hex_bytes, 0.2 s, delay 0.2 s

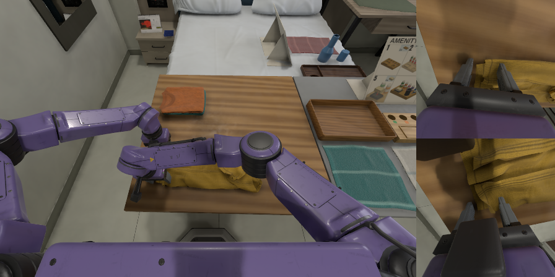R -182 654 235, 10 99 9, 99 -10 -2, 57. L -185 656 357, 10 99 -8, 99 -10 -2, 55. Base. Head 0 57. Camera 676, 0 84 54, 100 0 0

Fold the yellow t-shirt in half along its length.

8038147FF7F58028006D57F68148007F380180072B800800800800800
